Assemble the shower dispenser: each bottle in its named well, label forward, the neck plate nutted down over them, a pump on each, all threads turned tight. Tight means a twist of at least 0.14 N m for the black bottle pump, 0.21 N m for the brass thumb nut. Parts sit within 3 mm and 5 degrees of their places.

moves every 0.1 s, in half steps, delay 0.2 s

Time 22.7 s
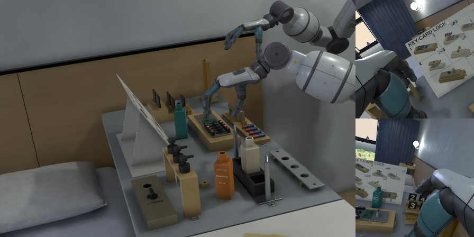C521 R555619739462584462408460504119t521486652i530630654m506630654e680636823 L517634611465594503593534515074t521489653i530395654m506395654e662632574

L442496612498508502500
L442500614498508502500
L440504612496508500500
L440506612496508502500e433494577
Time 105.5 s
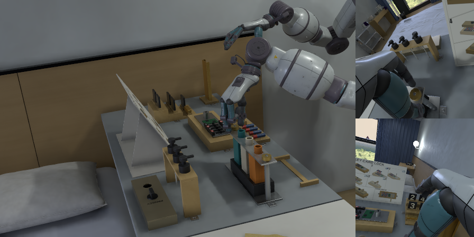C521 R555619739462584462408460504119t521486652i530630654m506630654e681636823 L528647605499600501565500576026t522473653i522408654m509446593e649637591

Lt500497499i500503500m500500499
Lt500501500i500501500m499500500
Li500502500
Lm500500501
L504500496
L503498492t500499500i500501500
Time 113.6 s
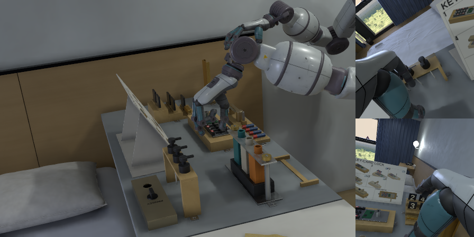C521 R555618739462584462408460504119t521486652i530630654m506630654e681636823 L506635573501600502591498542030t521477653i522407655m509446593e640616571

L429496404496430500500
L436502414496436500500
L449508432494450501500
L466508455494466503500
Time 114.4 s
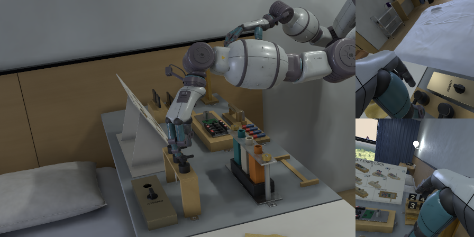C521 R555619739462584462408460504119t521486652i530630654m506630654e681636823 L485635544499600501540499591030t521477653i522407655m509446593e610598588

hold
L500510496
L499522492500500498500
L499542490
L497552492498500498500
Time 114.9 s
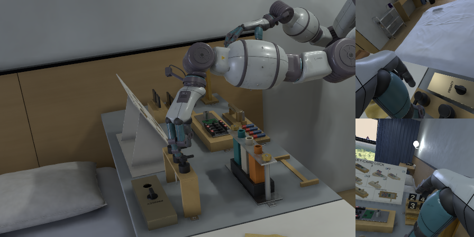C521 R555619739462584462408460504119t521486652i530630654m506630654e681636823 L485635544498600501540500592030t521477653i522407655m509446593e610598588

L499552494
L498538498
L500518500
hold
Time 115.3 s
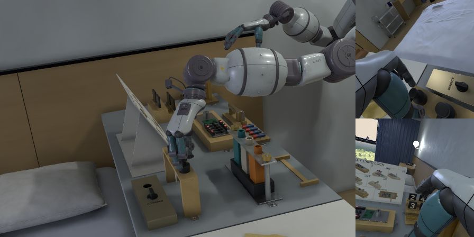C521 R555619739462584462408460504119t521486652i530630654m506630654e681636823 L485644542500600500540500592030t521477653i522407655m509446593e609598590

hold
hold
hold
L498502500t500497500i500505500
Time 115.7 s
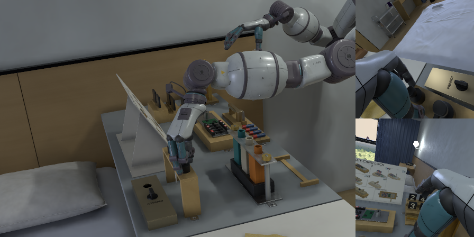C521 R556618739462584462408460504119t521486652i530630654m506630654e681636823 L485647542500600500540500592030t521477653i522407655m509446593e609599590

Lt500493500i501508500
Lt500490500i501510500
Lt500489500i501506500
Lt500491500i501506500
Lt500500499i500504499
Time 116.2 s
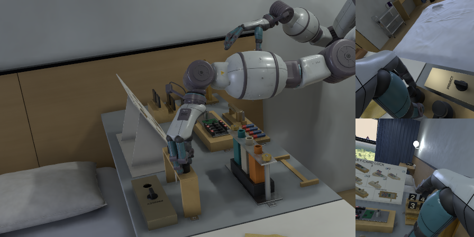C521 R555619739462584462408460504119t521486652i530630654m506630654e681636823 L484647542500600500540500592020t521470653i522415655m509446593e609599591

Lt501497498i501510497m500500498
Lt501490497i502514496m500501496
L500496500t501486497i502513497
L500488500m500500496
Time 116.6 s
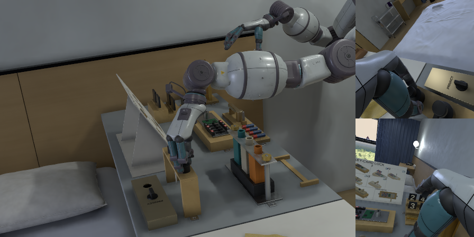C521 R556619739462584462408460504119t521486652i530630654m506630654e681636823 L484647542500600500540500592016t521468653i523419655m509446592e609599591

L500472500m500500496
L500448500m500500496
L500420500m500500496
L502396500e494468480
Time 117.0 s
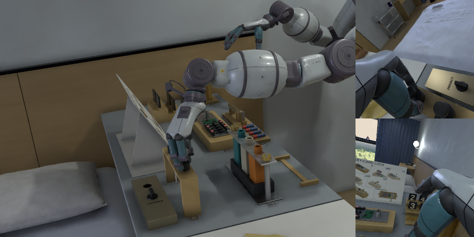C521 R555619739462584462408460504119t521486652i530630654m506630654e681636823 L484645542500600500540500592014t521467653i523419655m509446587e609598590

L504388502500502500500t502487497m500500496
L506392503500510500500
L513416513502524498500
L520440518500540498500m500498498
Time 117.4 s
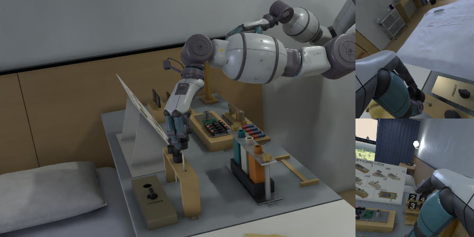C521 R555618739462584462408460504119t521486652i530630654m506630654e681636823 L485625542499600499540501592014t521467653i523419655m509446582e609593587

L529464525500556500500
L535484533502570500500
L540492536502576500500
L540494538502578500500e563524446
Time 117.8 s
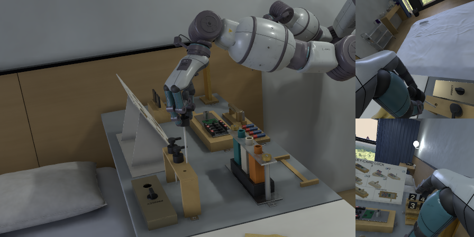C521 R555619739462584462408460504119t521486652i530630654m506630654e681636823 L488612546500600499562501578015t522467653i523419655m509445579e614595580

L540498538502578500500e558514450
L540498538504580500500
L538496539504580500500
L538496539504578500500
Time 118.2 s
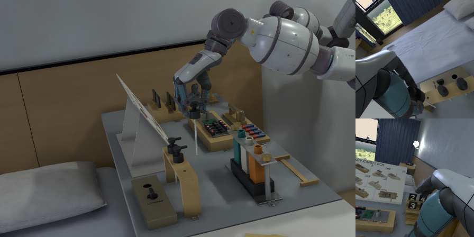C521 R556619739462584462408460504119t521486652i530630654m506630654e681636823 L496611554500600498593501536015t522467653i523419655m509444579e627601570

L538498539504578500500
L540496538504578500500
L538498539504578500500
L538498539504578500500
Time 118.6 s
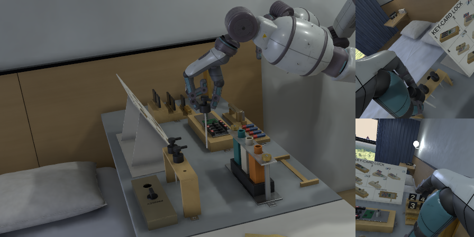C521 R556619739462584462408460504119t521486652i530630654m506630654e681636823 L504610562499600498598501482015t522467653i523419655m509444579e633601564

L538496539502580498500
L538496539502580498500
L538496539502578498500
L538498539502578498500
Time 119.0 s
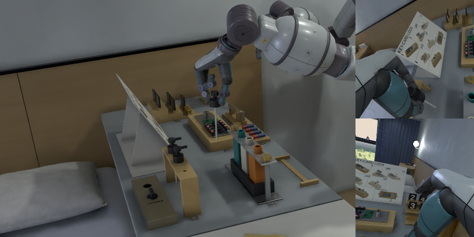C521 R556619739462584462408460504119t521486652i530630654m506630654e681636823 L512609570498600499575501434015t522467653i523419655m509444579e632598563

L538496541502578498500e469470509
L538496541502578498500e474454496
L538496539502578498500e479440486
L538496537500578498500e478434484
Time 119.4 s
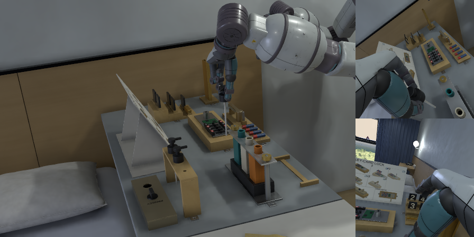C521 R555619739462584462408460504119t521486652i530630654m506630654e681636823 L520609578497600500529501404015t522467653i523419655m509444579e627594565

L538498537500576498500e479438488
L533500535502570496500e481442490
L527498530502556496500e485448491
L520502518502540498500e489460493
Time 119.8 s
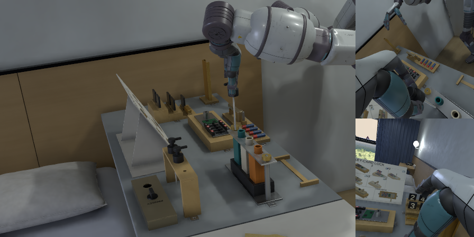C521 R556619739462584462408460504119t521486652i530630654m506630654e681636823 L527608586497600500476499403015t522467653i523419655m509444579e624582562

L511498509500524500500e496474496
L504500504e496486500
hold
hold
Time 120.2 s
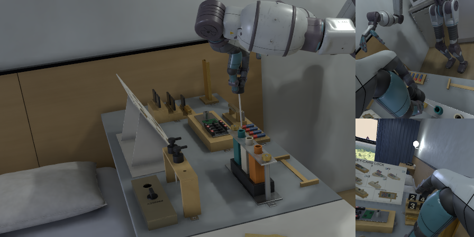C521 R555618739462584462408460504119t521486652i530630654m506630654e680636823 L532608590498600501448500415015t522467653i523419655m509444579e622574560

hold
L500506500
L502512500498502500500e503494494
L502524500e507486489
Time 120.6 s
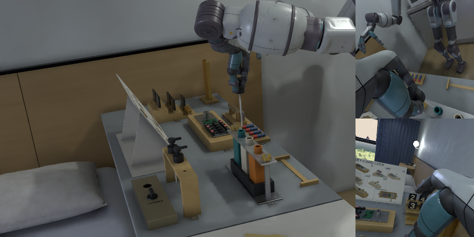C521 R555619739462584462408460504119t521486652i530630654m506630654e681636823 L532608590499600501447500415015t522467653i523419655m509444579e622574560

L502534500498502502500e509484485
L502548500e511490489
L502560500e508506495
L500570500e506520501
